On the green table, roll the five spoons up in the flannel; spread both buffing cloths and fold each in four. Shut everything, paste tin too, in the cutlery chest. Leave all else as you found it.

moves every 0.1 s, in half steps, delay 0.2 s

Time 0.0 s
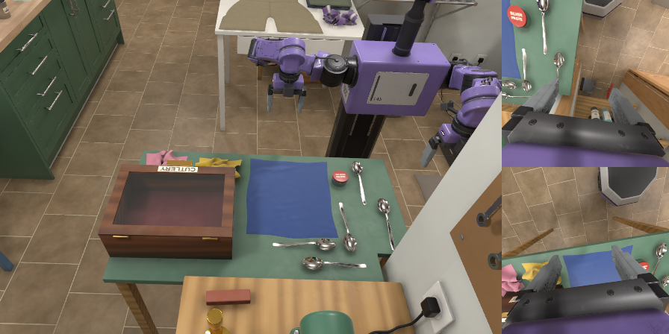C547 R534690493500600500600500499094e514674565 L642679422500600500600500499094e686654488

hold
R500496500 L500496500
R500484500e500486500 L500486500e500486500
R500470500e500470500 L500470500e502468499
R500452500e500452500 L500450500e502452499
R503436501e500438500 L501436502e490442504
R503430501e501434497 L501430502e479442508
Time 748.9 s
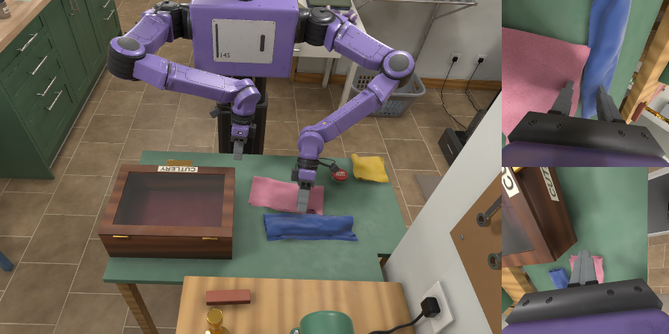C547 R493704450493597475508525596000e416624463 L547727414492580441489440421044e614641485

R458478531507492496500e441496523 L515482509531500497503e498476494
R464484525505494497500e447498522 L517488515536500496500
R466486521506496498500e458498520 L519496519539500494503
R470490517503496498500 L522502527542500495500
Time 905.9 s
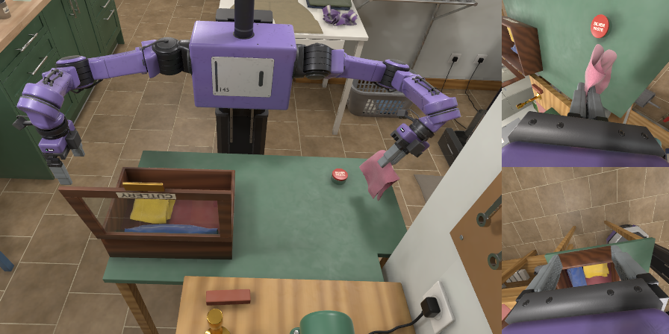C547 R385679410500600500500500600092e369654486 L604690429445581480583556500007e630667521

hold
L487494499
L473486498
L453474497
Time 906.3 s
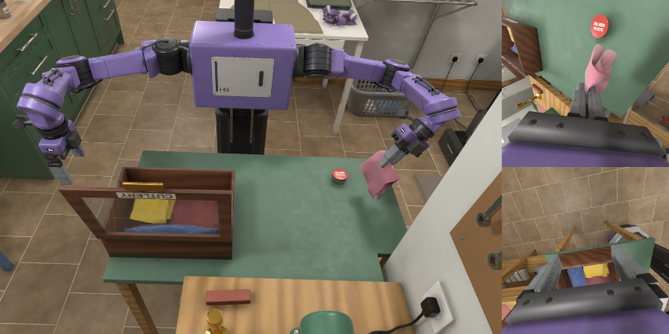C547 R385679410500600500500500600092e369654486 L604689429445581480583556500007e630667521

L435466494
L422460493501500497500
L415458493
L412460492
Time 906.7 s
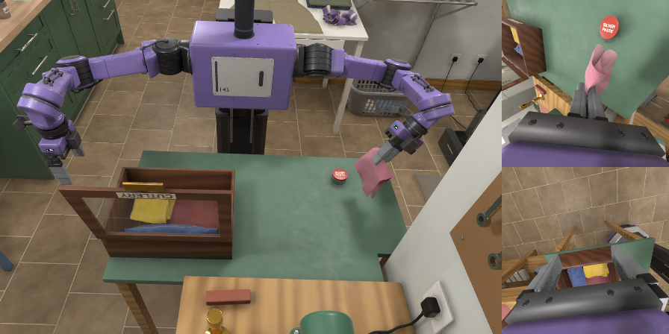C547 R385679410500600500500500600092e369654486 L595685428445581481583556500007e631665519

L410462493
L409466491500500500500
L408468493
L408470493
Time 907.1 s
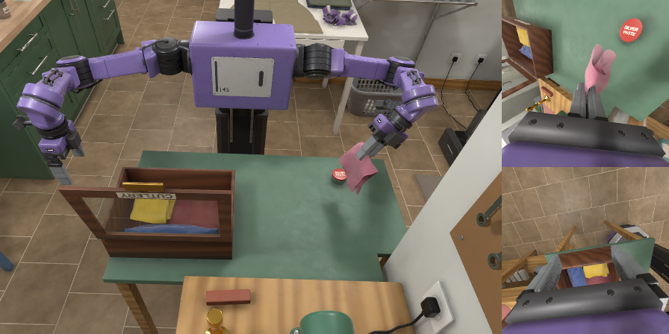C547 R385679410500600500500500600092e369654486 L581679427447582481584555500007e631660514

L406472491500500500500
L405472492
L405474492
L405474492
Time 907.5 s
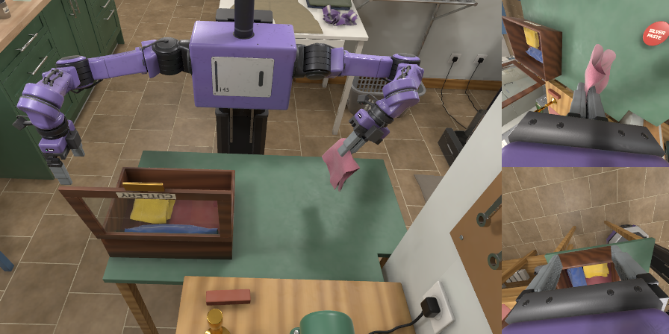C547 R385679410500600500500500600092e369654486 L566674426447583481584554500007e631653508

L404474490500500500500
L404476490
L402480491499500498500
L402482491
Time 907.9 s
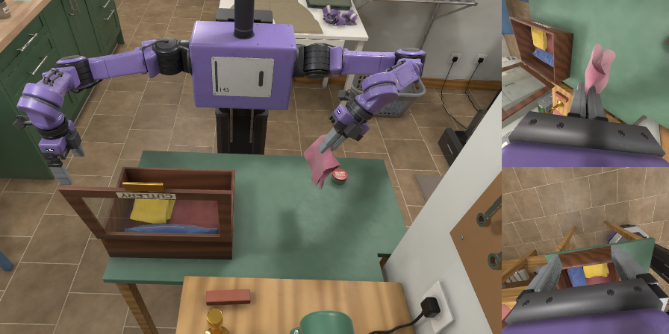C547 R385679410500600500500500600092e369654486 L551670424447583481584554501007e629643500

L402484491
L402488491
L404492490
L402494491
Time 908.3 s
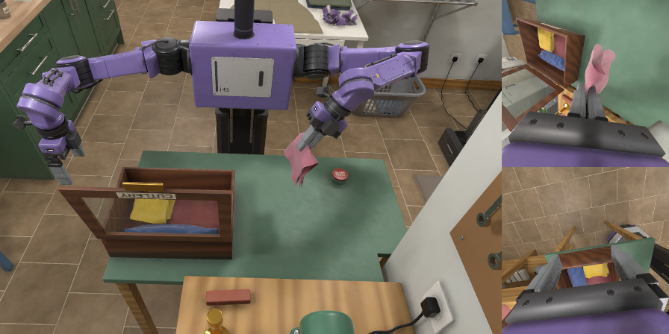C547 R385679410500600500500500600092e369654486 L535668423448583481585553500007e624633490

L402496491
L402498491
L402500491
L402500491500500500500
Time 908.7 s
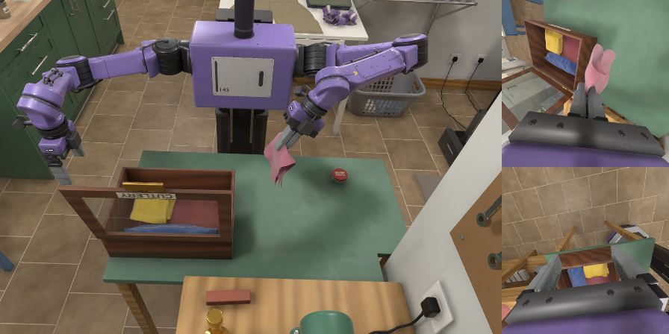C547 R385679410500600500500500600092e369654486 L520667421448584481585553500007e616623481

L400500492
L400500492
L399500493497500499500e421466451
L400500492
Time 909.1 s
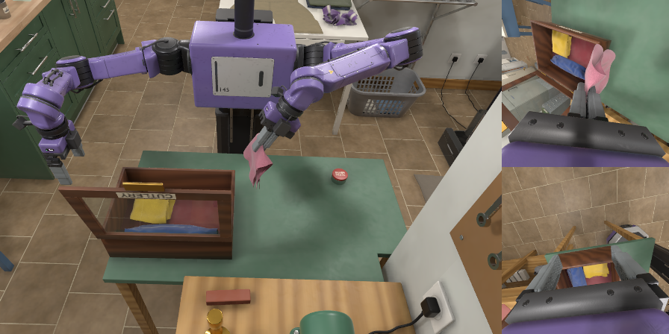C547 R385679410500600500500500600092e369654486 L504667420449584482585552501007e604615473

L400500492
L400502492
L400502492500500500500
L400502492e411486464
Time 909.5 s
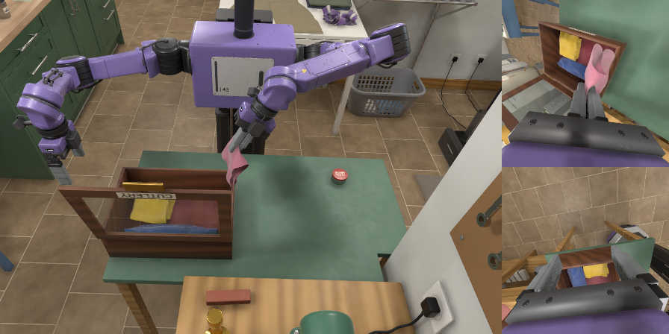C547 R385679410500600500500500600092e369654486 L488668419449584481586552500007e591610466

L402500491e411492469
L403502493e411496472
L405504492e411498476
L403508493e408502478
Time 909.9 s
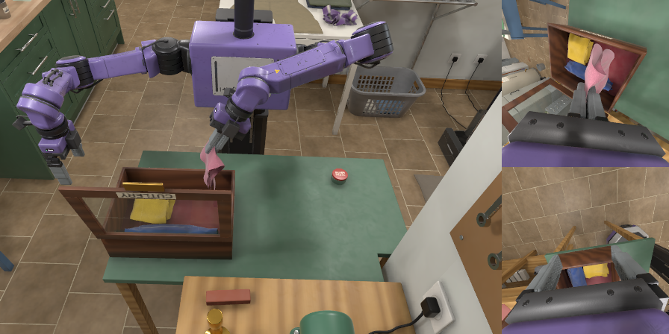C547 R385679410500600500500500600092e369654486 L473668418450584481586551500007e577608461

L401516494497500499500e404508480
L400526495499500498500
L401534494
L406544494
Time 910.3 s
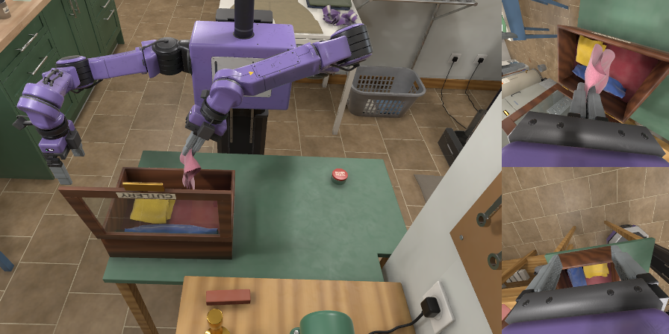C547 R385679410500600500500500600092e369654486 L457671417450585481586551500007e562609457

L416550494
L429558496
L441562497
L456568497e448536488
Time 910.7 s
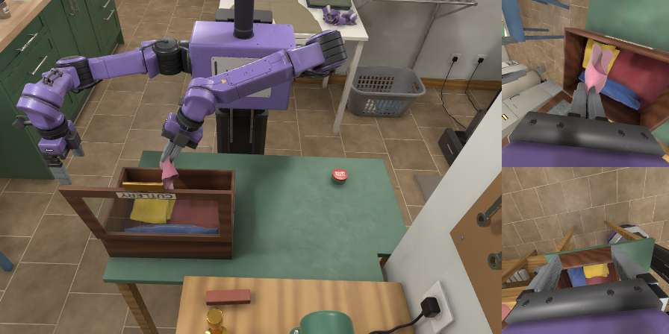C547 R385679410500600500500500600092e369654486 L443678416451585482587550500007e547613455

L466570498e459536488
L477564498e469532489
L485552498e477524493
L492534498e485516495
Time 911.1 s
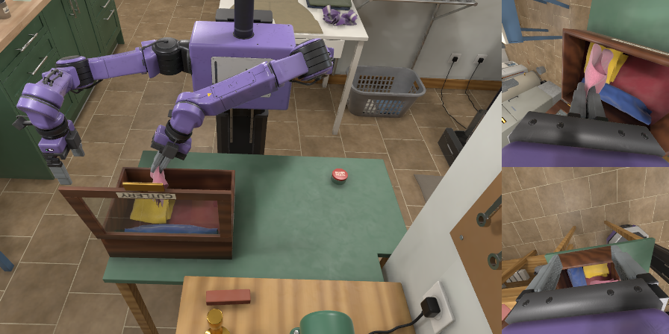C547 R385679410500600500500500600092e369654486 L437689416451585481586550500007e540619454

hold
L500506500
hold
L503500501499500498500
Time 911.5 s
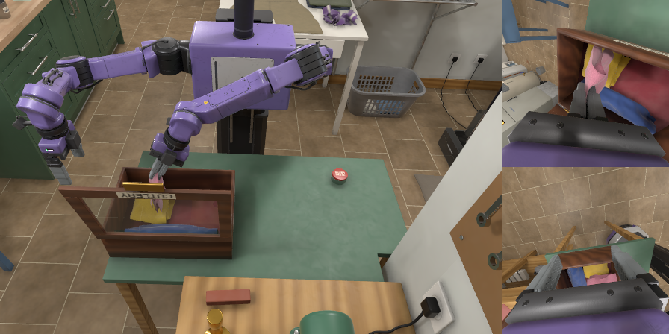C547 R385679410500600500500500600092e369654486 L435693416450585481586551500007e538621453

hold
hold
L500500500
hold
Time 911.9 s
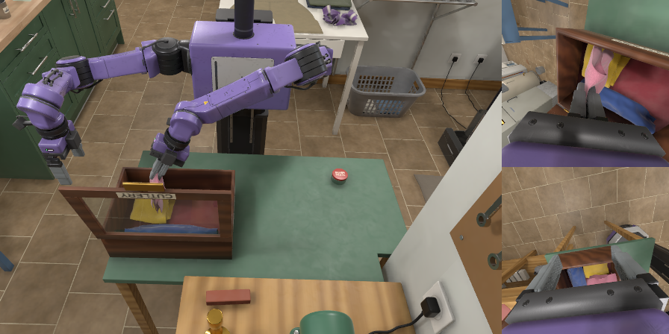C547 R385679410500600500500500600092e369654486 L436693416451585481587550500007e538621453

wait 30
L502500499
L506502498
L510504496
L511508495502500499500
L513508494
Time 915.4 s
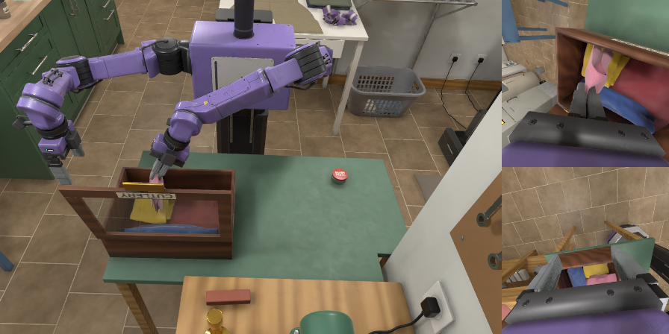C547 R385679410500600500500500600092e369654486 L436694416451585481587550500007e538621453

L513510494501498497500
L514508496
L512510497
L513510499
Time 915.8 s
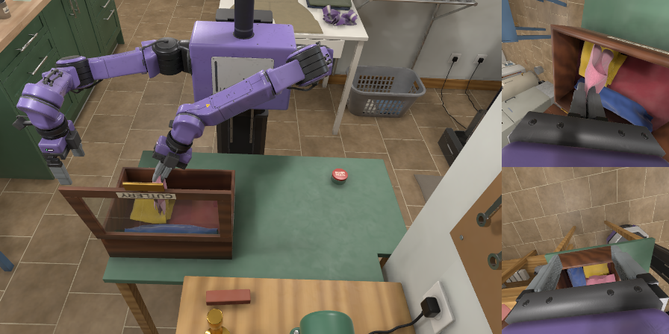C547 R385679409500600500500500600092e369654486 L438695415452586481587549500007e539621453

L513510499501500497500
L513510499
L512510500501500497500
L513510501501500497500
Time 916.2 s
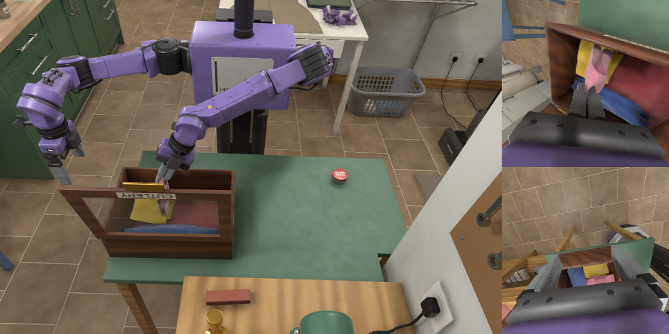C547 R385679410500600500500500600092e369654486 L440697414453586481588548501007e540621453

L513510501
L513510501501500497500
L512512500
L512512500501500497500
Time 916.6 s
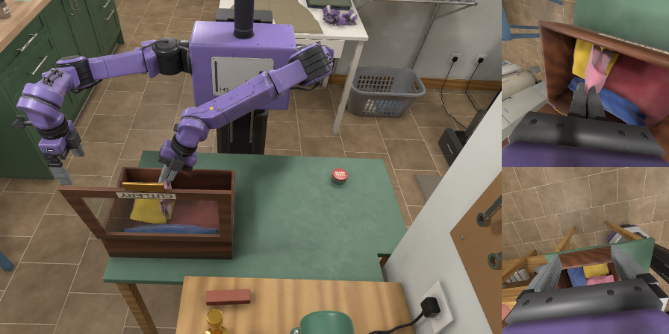C547 R385679410500600500500500600092e369654486 L442699415454587481588547501007e541620452

L512512500
L510512501500500496500
L512512500
L512512500
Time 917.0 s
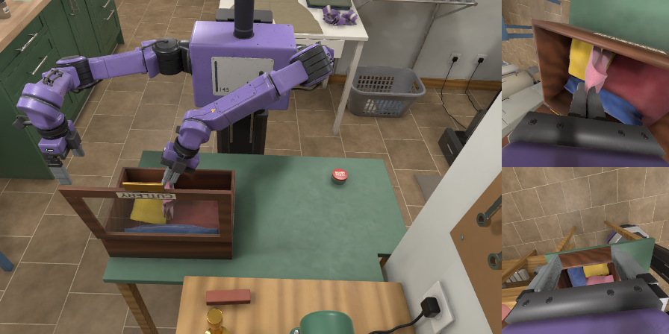C547 R385679410500600500500500600092e369654486 L444700414455587481589546501007e541621452

L512512500
L513510501501500497500
L513510501500500496500e505504497
L513510501
